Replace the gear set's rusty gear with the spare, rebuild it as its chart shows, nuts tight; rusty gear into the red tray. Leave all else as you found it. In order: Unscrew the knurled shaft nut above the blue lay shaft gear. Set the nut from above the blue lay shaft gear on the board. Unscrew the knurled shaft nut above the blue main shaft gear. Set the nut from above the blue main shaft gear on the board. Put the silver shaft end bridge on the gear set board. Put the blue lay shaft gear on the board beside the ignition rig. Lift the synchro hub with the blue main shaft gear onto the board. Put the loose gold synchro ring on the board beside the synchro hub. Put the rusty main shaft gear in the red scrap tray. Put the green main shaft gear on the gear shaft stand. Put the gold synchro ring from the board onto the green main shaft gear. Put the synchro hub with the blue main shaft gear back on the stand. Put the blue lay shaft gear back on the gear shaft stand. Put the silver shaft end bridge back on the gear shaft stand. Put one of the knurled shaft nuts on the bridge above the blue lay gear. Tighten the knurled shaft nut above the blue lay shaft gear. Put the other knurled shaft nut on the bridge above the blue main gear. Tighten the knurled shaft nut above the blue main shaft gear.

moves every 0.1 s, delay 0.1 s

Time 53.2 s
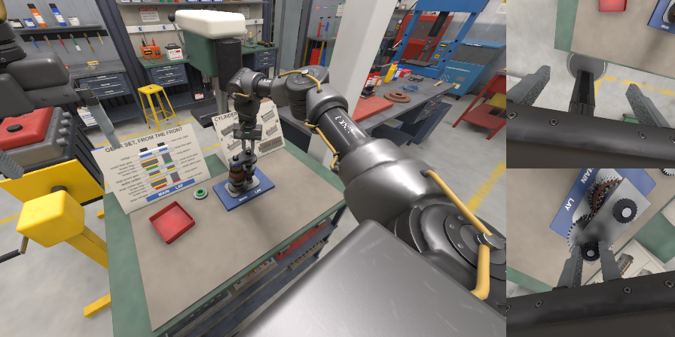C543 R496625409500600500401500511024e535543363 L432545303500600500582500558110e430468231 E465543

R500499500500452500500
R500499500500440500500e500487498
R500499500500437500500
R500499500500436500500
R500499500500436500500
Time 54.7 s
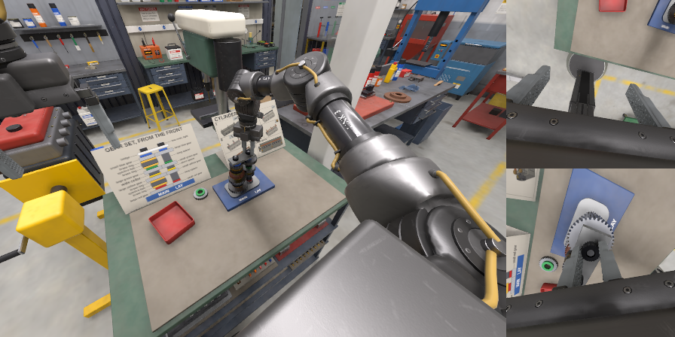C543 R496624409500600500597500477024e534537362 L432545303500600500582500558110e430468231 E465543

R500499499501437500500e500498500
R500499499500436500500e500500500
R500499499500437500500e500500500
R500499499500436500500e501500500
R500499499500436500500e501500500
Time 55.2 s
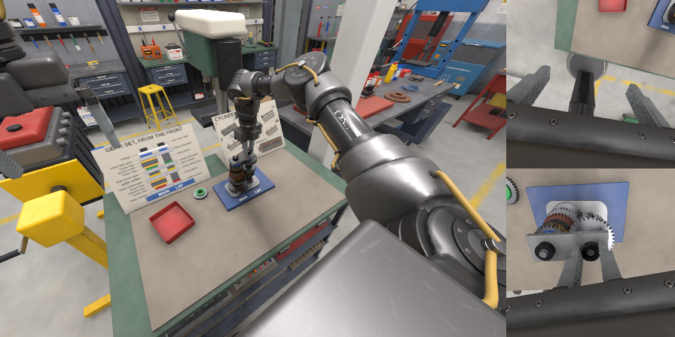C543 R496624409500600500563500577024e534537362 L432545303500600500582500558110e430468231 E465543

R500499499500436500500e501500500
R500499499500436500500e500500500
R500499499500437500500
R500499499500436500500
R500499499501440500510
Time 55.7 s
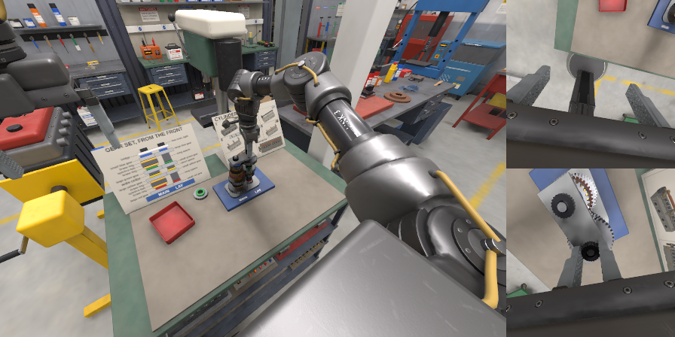C543 R496625408500600500458500591024e534536362 L432546303500600500582500558110e430468231 E465543

R500499499500460500500
R500500499500484500500
hold
R500500501500504500500
R500500501500523500500
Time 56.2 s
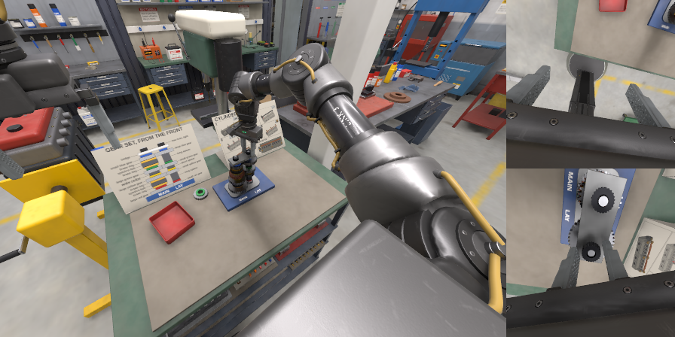C543 R496625408500600500415500553034e533533361 L432546303500600500582500558110e430468231 E465543

R500500500500544500500
R501500499500556500500
R500500500500557500500
R500500500500558500500
R500500500500559500500
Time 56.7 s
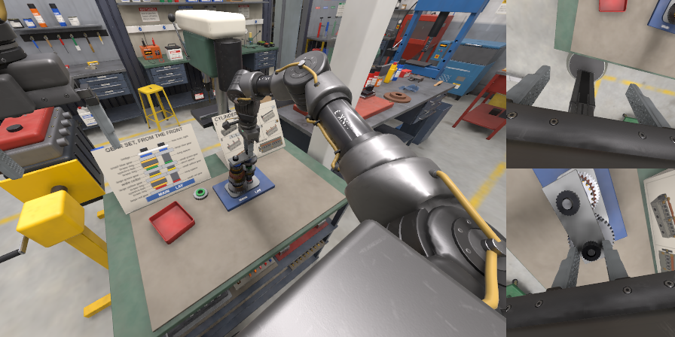C543 R496625409500600500470500595034e534537362 L432546303500600500582500558110e430468231 E465543

R500499500500558500500
R500500500500558500500e502505501
R500500499500558500500
R500500499500557500500e501500500
R500500500500559500500e501499500
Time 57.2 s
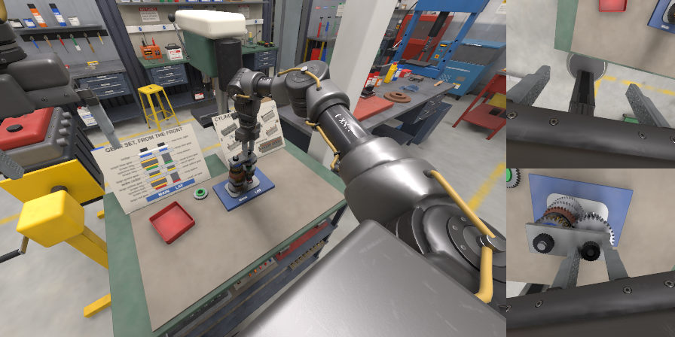C543 R496625409500600500566500575034e535541363 L432546303500600500582500558110e430468231 E465543

R500499500500558500500e498496499
R500499499500558500500e499499500
R500500499500554500500e500500500
R500499500500535500500
hold
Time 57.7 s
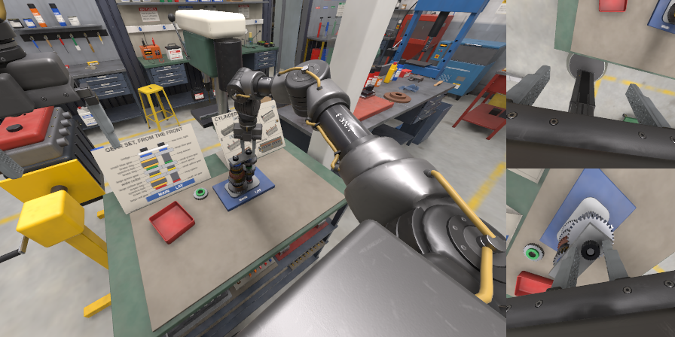C543 R496624409500600500599500484034e535541363 L432545303500600500582500558110e430468231 E465543

R499499500500502500500
hold
hold
R500500500500500500466
hold
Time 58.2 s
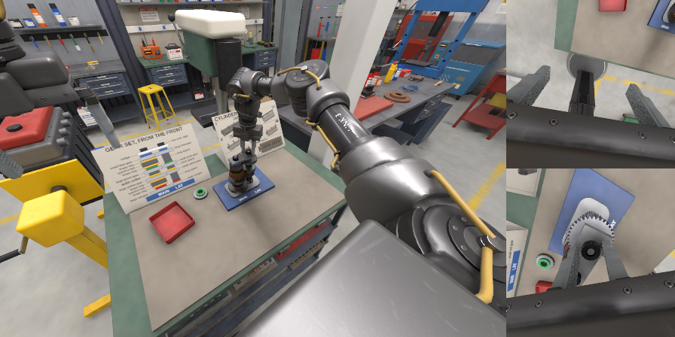C543 R496624409500600500596500472034e535541363 L432545303500600500582500558110e430468231 E465543

hold
R500500500
R500500500500488500500
R500500500500466500500
R500499500500449500500
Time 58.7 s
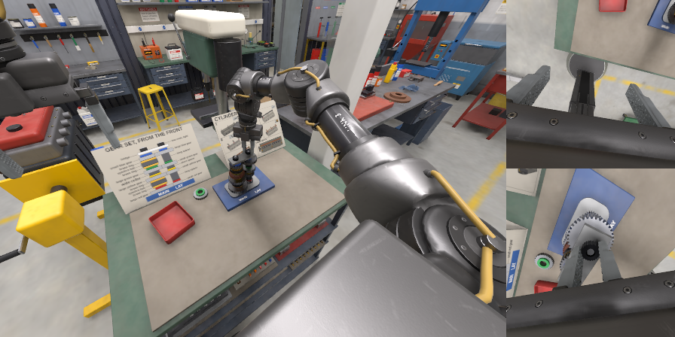C543 R496624409500600500597500477024e534540363 L432545303500600500582500558110e430468231 E465543

R500499500500443500500
R500499500500442500500
R500499500500442500500e500495499
R500499500500442500500
R500498500500442500500e501500500
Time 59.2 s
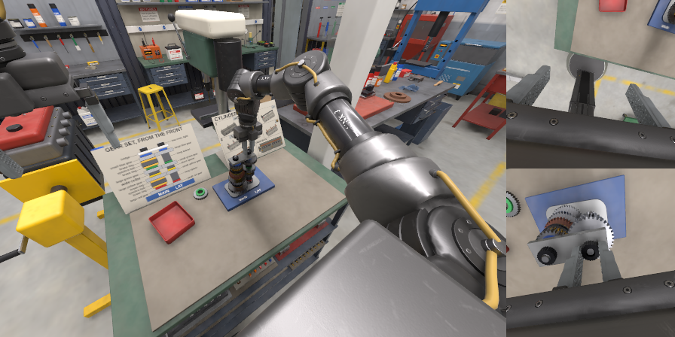C543 R496624409500600500575500566024e534536362 L432545303500600500582500558110e430468231 E465543

R500498500500441500500e501500500
R499498500500442500500e501501500
R499498500500441500500
R499498499500443500500e500500500
R499498499500442500500
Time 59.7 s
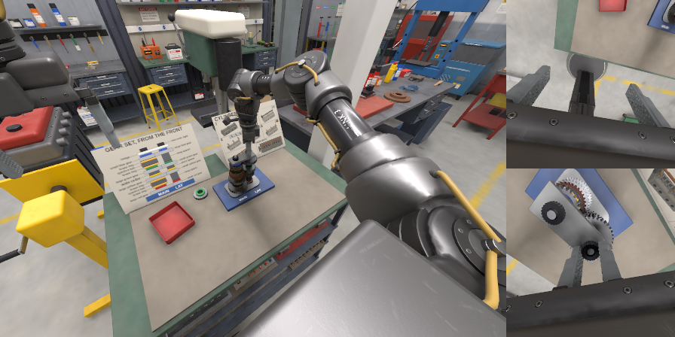C543 R496624409500600500482500598024e534536362 L432545303500600500582500558110e430468231 E465543

R499497499500442500500
R500498499500454500500
R500499499500476500500
R500500499500493500500
hold
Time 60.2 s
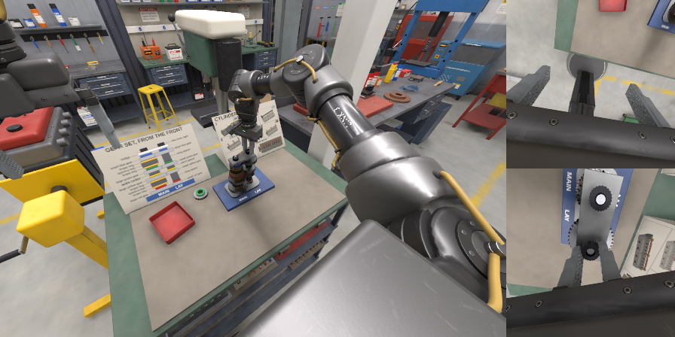C543 R496624409500600500416500554024e533534362 L432545303500600500582500558110e430468231 E465543

hold
R500489500500501500500
R500478499500504500500
R498472493500510500500
R495476485500518500500
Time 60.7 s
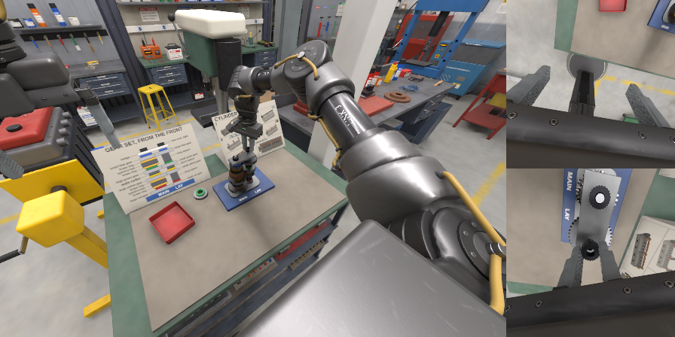C543 R496620409500600500417500555024e534531361 L432546303500600500582500558110e430468231 E465543

R491487470500527500500
R486498456500533500500
R483505444499540500500
R481506439499547500500
R481511438499552500500
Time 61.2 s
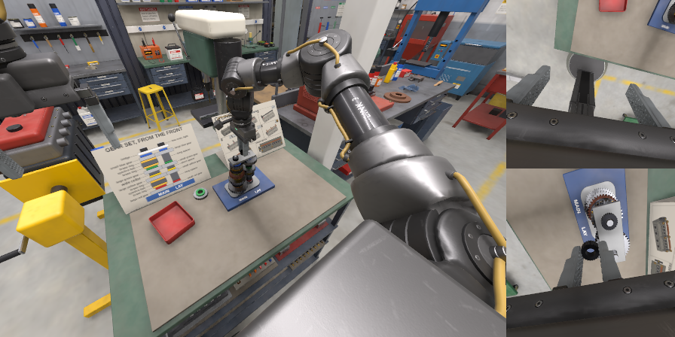C543 R490614392500600501452499588024e541527361 L432545303500600500582500558110e430468231 E465543

R482516441500555500500
R486529451500556500500e491515503
R491542459499559501500e488521503
R496555468499560501500
R499562474499559501500
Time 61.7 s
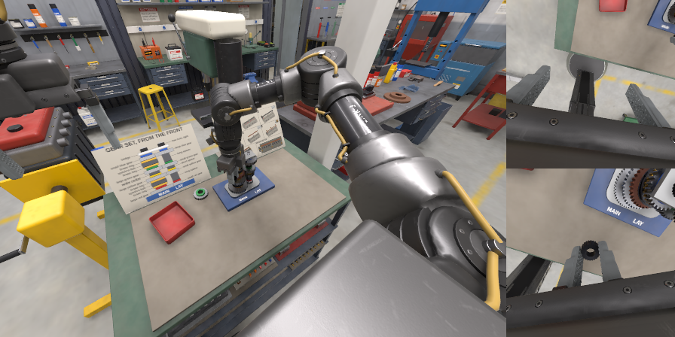C543 R483626365500600501545499589024e539535363 L432546303500600500582500558110e430468231 E465543

R500566476500556500500
R500568477500554500500
R500566480500549500500
R500563485500543501500
R500551492501531500500
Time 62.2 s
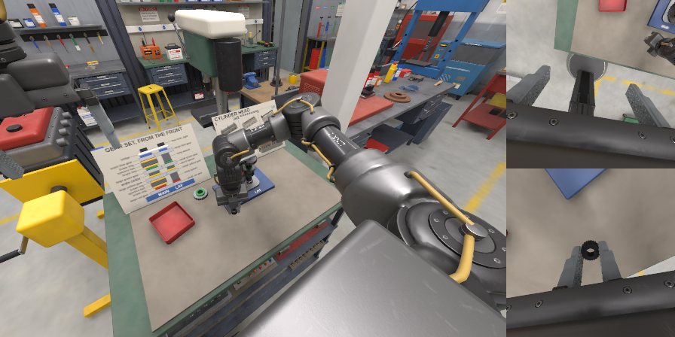C543 R482659353501600500599500514024e535562364 L432546303500600500582500558110e430468231 E465543

R501537497501520500500
R501524500501511500500
R500515500
R500507500
hold
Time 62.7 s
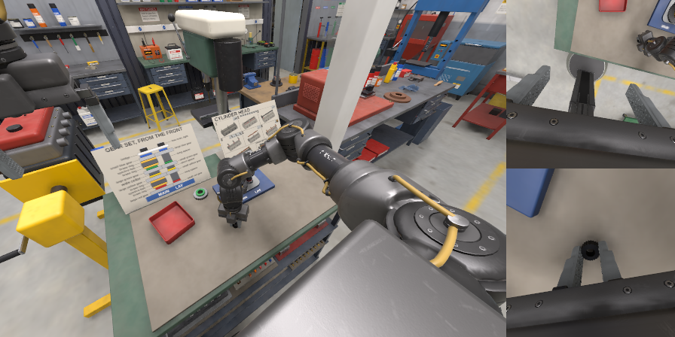C543 R483677351500600500598500480024e533576361 L432546303500600500582500558110e430468231 E465543

hold
hold
R500501500499500500516
hold
hold
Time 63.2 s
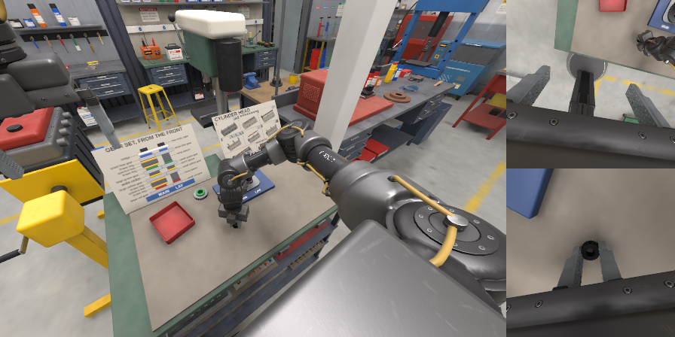C543 R483678351500600500598500480024e533576361 L432546303500600500582500558110e430468231 E465543

hold
hold
R500492500500501500500
R500481499500504500500
R500464500500515500500
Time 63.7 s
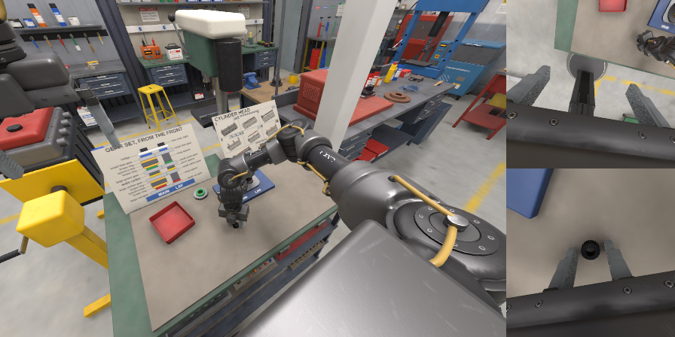C543 R483676351500600500598500479040e533576361 L432546303500600500582500558110e430468231 E465543

R501451501500528500500
R506442508500541500500e513460508
R513440515500550500500e516448508
R519443522500555499500e521442506
R522447525500557500500e523447501
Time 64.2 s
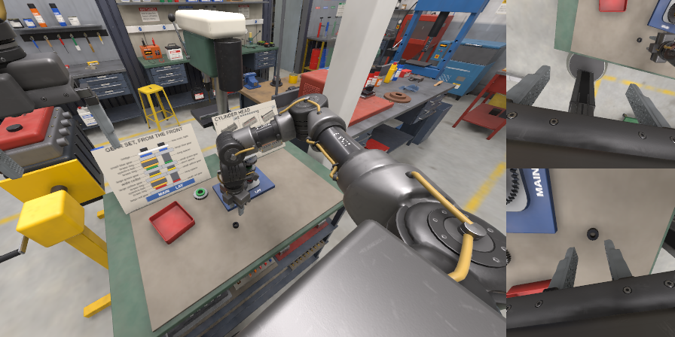C543 R486650355499600501567501426040e539560365 L432545303500600500582500558110e430468231 E465543

R522450526499558500500e527453499
R522453525499557500500e525458496
R519454527499557500500e521461494
R515459528500556499500e514466493
R505466532500556499500e503477495
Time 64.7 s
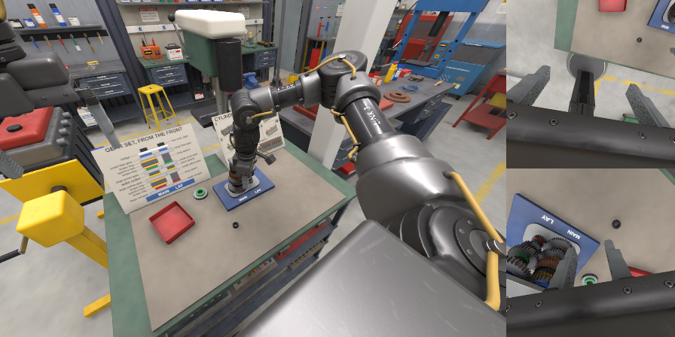C543 R496626368499600500473500404040e552536364 L432545303500600500582500558110e430468231 E465543

R494472537500557500500e490483496
R481482544500556500500e472490497
R472489550500555500500e456498497
R469496547500548500500e451507497
R472501540500540500500
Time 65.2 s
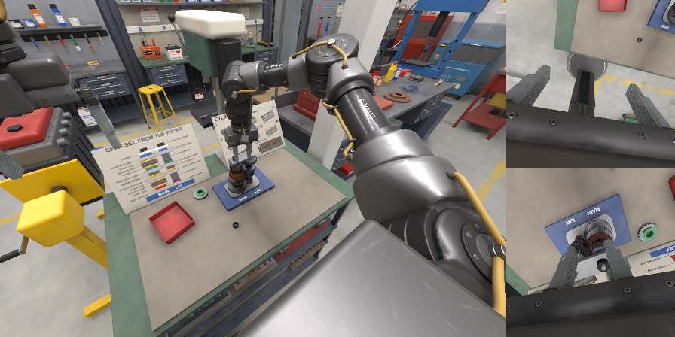C543 R489615389500600500405500468040e544528362 L432545303500600500582500558110e430468231 E465543

R481512527501531500500
R490523515501523500496
R497527506501513500500
R500525502
R500516500501501500500
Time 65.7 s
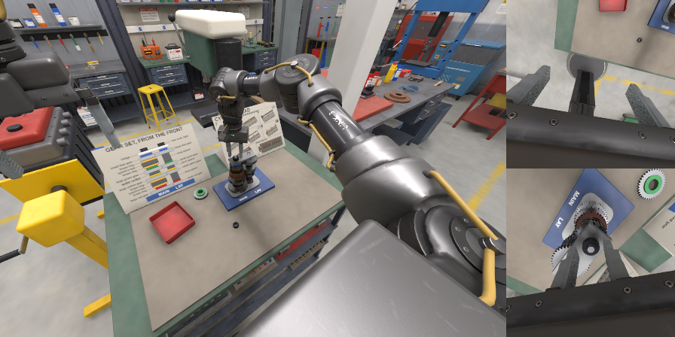C543 R482623400500600500401500511036e528538361 L432545303500600500582500558110e430468231 E465543

hold
R499500500
hold
hold
hold
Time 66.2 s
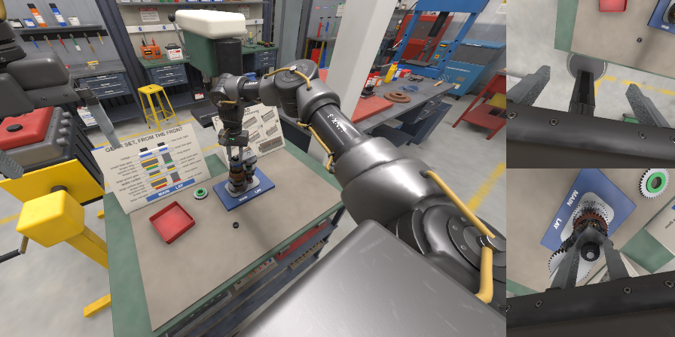C543 R482626400500600500401500511036e528540362 L432545303500600500582500558110e430468231 E465543

hold
R500500500500500500464
hold
hold
hold
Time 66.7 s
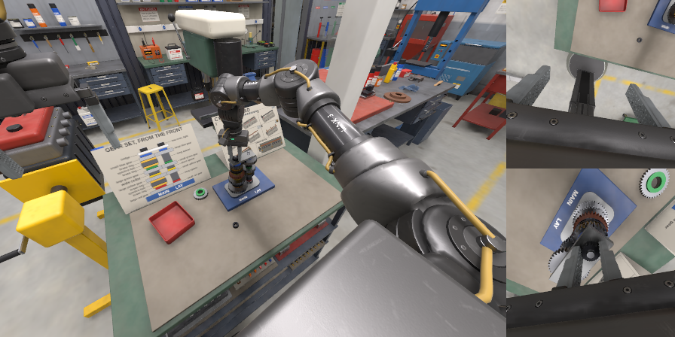C543 R482626400500600501401500511025e528540361 L432545303500600500582500558110e430468231 E465543

hold
hold
R500500499500491500500
R500500499500468500500
R500499499500446500500e496487497
R500499499500436500500
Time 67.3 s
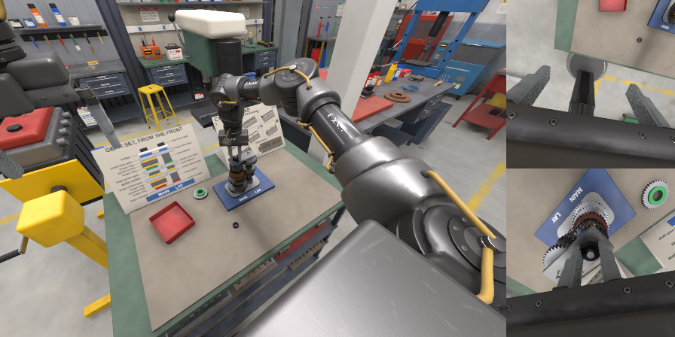C543 R482626400500600501401500483024e528539361 L432545303500600500582500558110e430468231 E465543

R500499499500436500500e498495499
R500499499500437500500
R500499499500436500500e498500500
R500499499500437499500e498503500
R500499499500437499500
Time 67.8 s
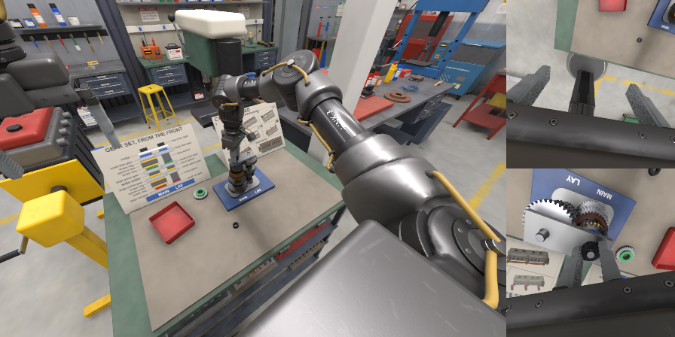C543 R482626399500600500473500404024e527536360 L432546303500600500582500558110e430468231 E465543

R500499499500437500500e499500500
R500499499500436500500
R500499499500437500500e500501500
R500499499500435500500e499501500
R500499499500436500500e501504501
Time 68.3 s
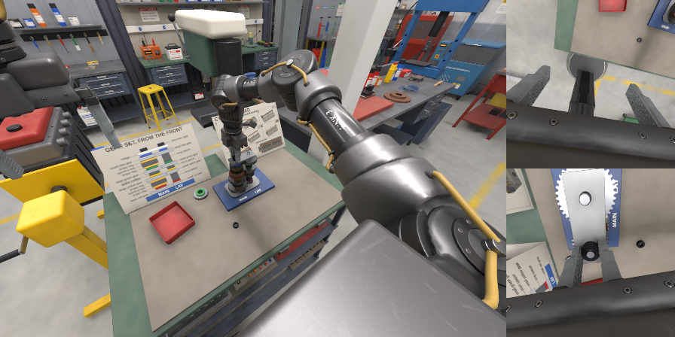C543 R482626400500600500574500433024e527536360 L432545303500600500582500558110e430467231 E465543

R500499499500436500500
R500499499500436500500e500500500
R500499499500436500500e499500500
R500499499500436500500e501503501
R500499499500436500500
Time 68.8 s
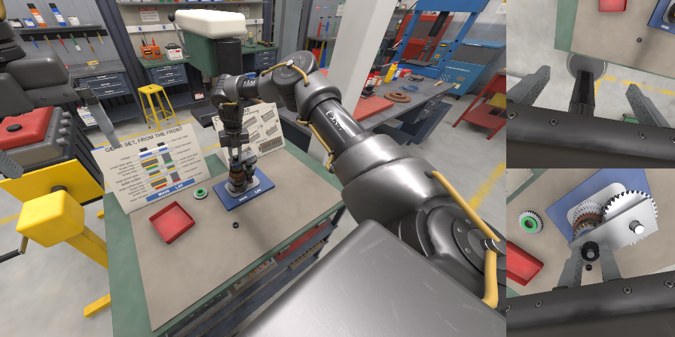C543 R482626400500600500592500538024e527536360 L432545303500600500582500558110e430468231 E465543

R500499499500437500500e500500500
R500499499500437500500
R500499499500436500500e500500500
R500499499500436500500e501503501
R500499499500437500500e501503501
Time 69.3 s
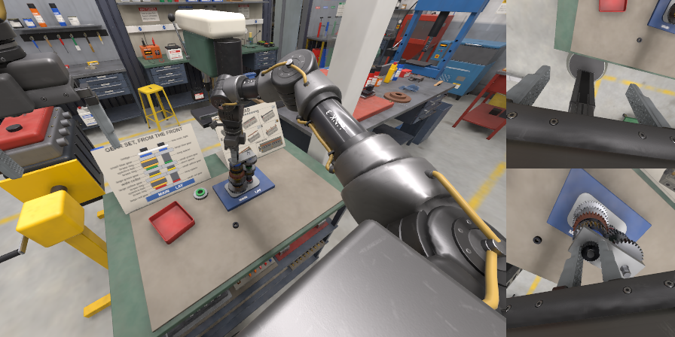C543 R482626400500600500505500600024e527536360 L432545303500600500582500558110e430468231 E465543

R500499499500437500500
R500499499500435500500
R500499499500445500510
R500500499500469500500
R500499500500489500500
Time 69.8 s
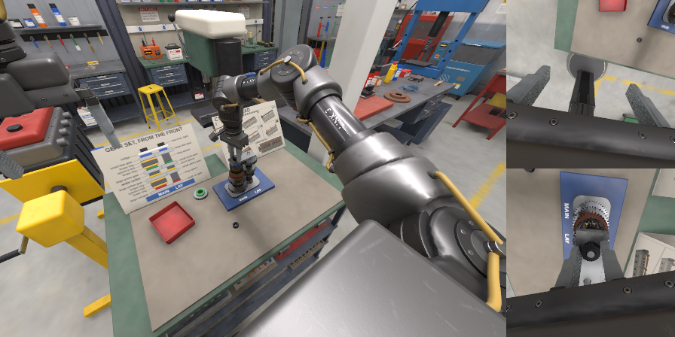C543 R482626399500600500417500556034e526533360 L432545303500600500582500558110e430468231 E465543

hold
R500499501500510500500
R500500500500533500500
R500500500500553500500
R500501499500563500500
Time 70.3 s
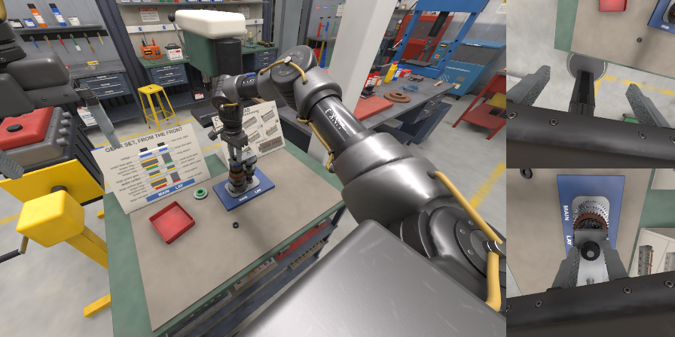C543 R482625400500600500434500575034e526534360 L432545303500600500582500558110e430468231 E465543

R501500500500564500500
R500500500500564500500
R500500500500563500500
R500501499500564500500e500505501
R500500500500564500500e500499500
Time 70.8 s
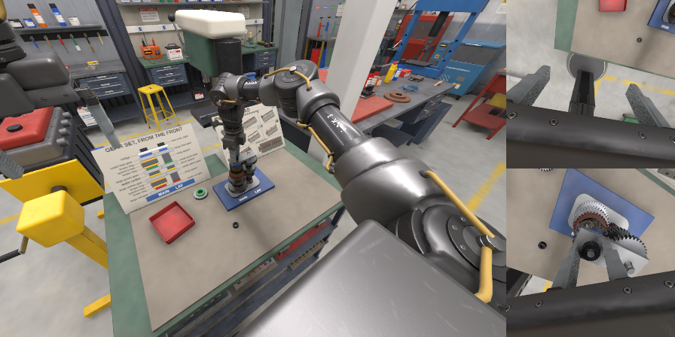C543 R482626400500600500539500592034e528541361 L432545303500600500582500558110e430468231 E465543

R500499499500563500500e500499500
R500499500500564500500e501500500
R500500500500564500500e501500500
R500500500500563500500e500500500
R500500500500563500500e500500500
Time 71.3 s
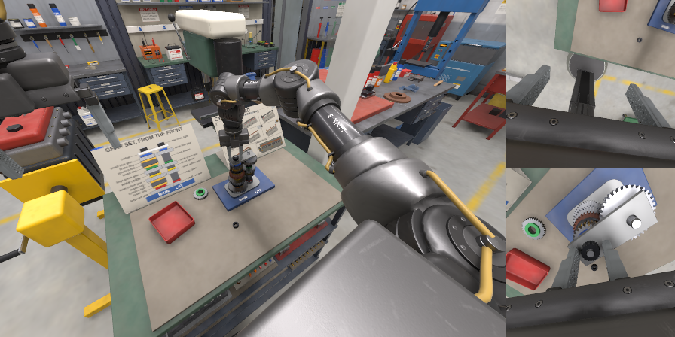C543 R482626400500600500600500506034e528540361 L432545303500600500582500558110e430468231 E465543

R500500500500564500500e500500500
R500500499500564500500e499500500
R500500499500565500500e499500500
R500500499500563500500e499501500
R500499500500564500500e500500500
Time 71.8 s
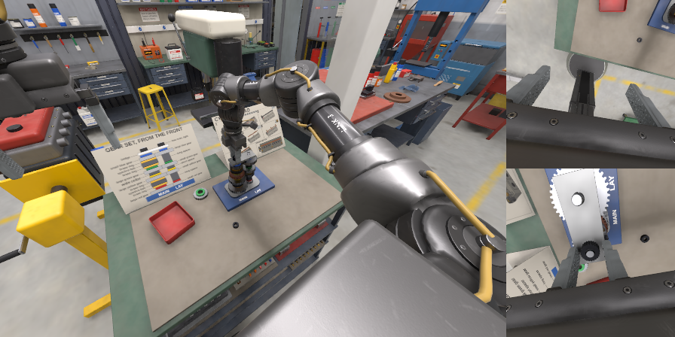C543 R482626400500600500548500412034e528541362 L432546303500600500582500558110e430468231 E465543

R500500500500564500500e498497499
R500500500500564500500
R500500499500563500500e500500500
R500499500500563500500e501500500
R500499500500564500500e501500500
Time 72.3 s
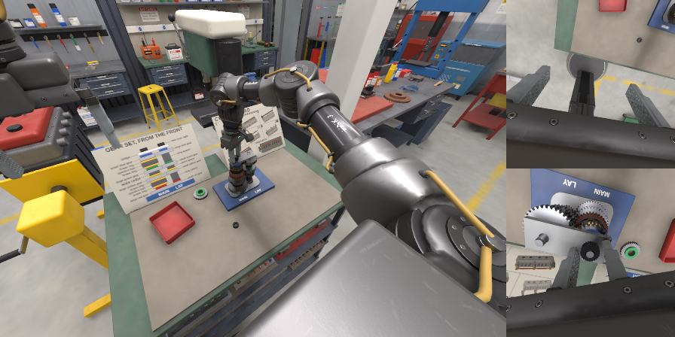C543 R482626399500600500442501419034e528541361 L432546303500600500582500558110e430468231 E465543

R500500500500563501500e500500500
R501500500500564500500
R500500499500555500500
R500500499500532500500
hold
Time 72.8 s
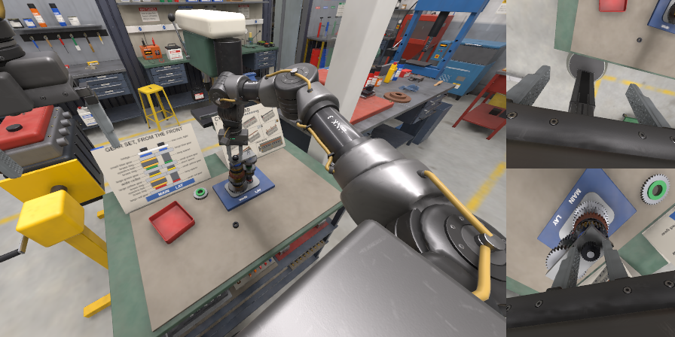C543 R482625399500600500400500507034e528542362 L432545303500600500582500558110e430468231 E465543

hold
R500500500500500500466
hold
hold
hold
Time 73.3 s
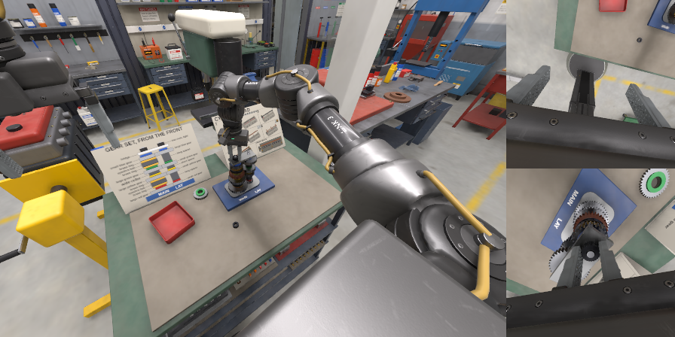C543 R482625400500600500401500511024e528543362 L432545303500600500582500558110e430468231 E465543

R500500500500498500500
R500499500500479500500
R500499500500456500500e500491499
R500499500500441500500
R500499500500437500500e498485497
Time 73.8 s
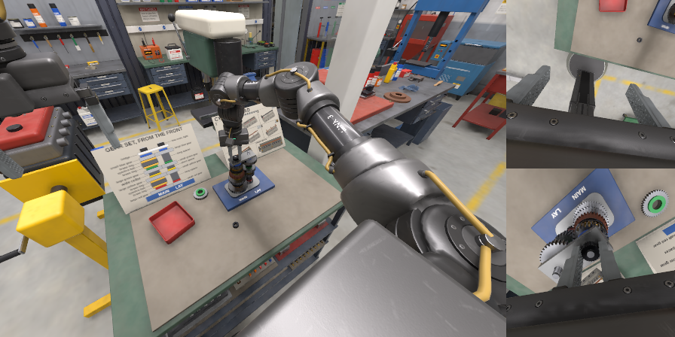C543 R482626400500600500404500472024e528542362 L432546303500600500582500558110e430468231 E465543

R500499500500437500500
R500499500500436500500
R500499500500436500500e498495499
R500499500500436500500e499499500
R500499499500436500500e499503501
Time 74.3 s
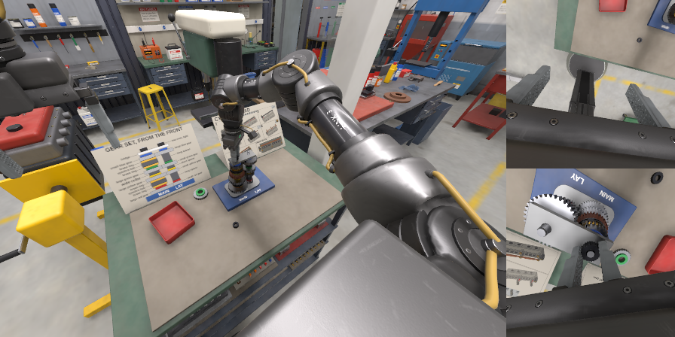C543 R482626400500600500483500401024e527536360 L432545303500600500582500558110e430468231 E465543

R500499499500436500500
R500499499500437500500e499500500
R500499499500436500500e498501500
R500499499500436500500e499501500
R500499499500437500500e500500500
